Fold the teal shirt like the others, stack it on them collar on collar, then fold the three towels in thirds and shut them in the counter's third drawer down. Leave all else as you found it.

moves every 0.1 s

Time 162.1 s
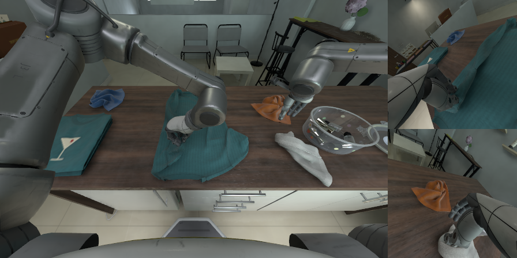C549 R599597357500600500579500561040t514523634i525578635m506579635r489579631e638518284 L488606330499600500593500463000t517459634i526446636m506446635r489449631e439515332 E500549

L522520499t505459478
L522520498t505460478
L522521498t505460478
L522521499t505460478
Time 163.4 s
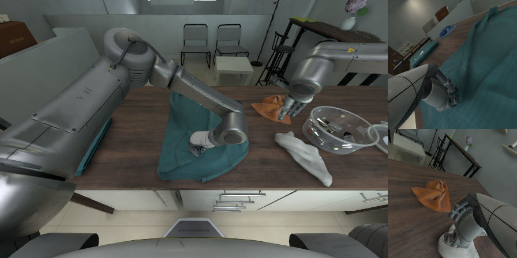C549 R599597357500600500579500561040t514523634i525578635m506579635r489579631e638518284 L506625329500600500593500463000t517459634i526446636m506446635r489449631e460532334 E500549

Lt505460478
Lt505460478
L499499500t505460478
Lt505460478
Lt505460478
Lt505460478
Lt505460478
Lt505460478
Lt505460478
Lt505460478
Lt505460478
Lt505460478
Lt505460478
Lt505460478
Lt505460478
Lt505460478
Lt505460478
Lt505460478
Lt505460478
Lt505460478
Lt505460478
Lt505460478
Lt505460478
Lt505460478
L496496499t505460478
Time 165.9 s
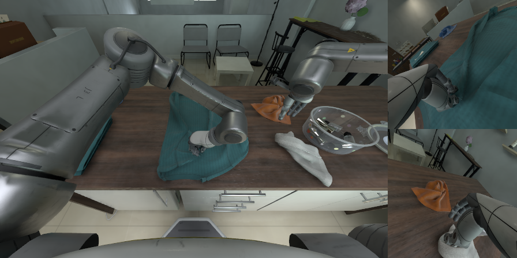C549 R599597357500600500579500561040t514523634i525578635m506579635r489579631e638518284 L506625330500600500593500463000t517459634i526446636m506446635r489449631e460532334 E500549

L488487499t505460478
L482479499t505460478
L479476498t505460478
L478477498t505460478
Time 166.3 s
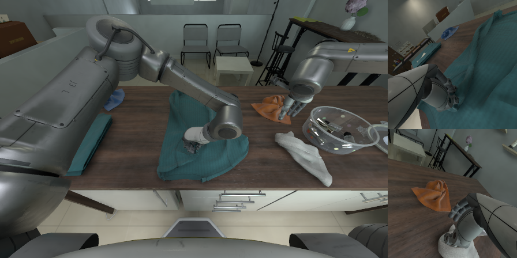C549 R599597357500600500579500561040t514523634i525578635m506579635r489579631e638518284 L500618330500600500593500463000t517459634i526446636m506446635r489449631e453526335 E500549

L477478499t505460478
L475479499t505460478
L474479499t505460478
L474479499t505460478
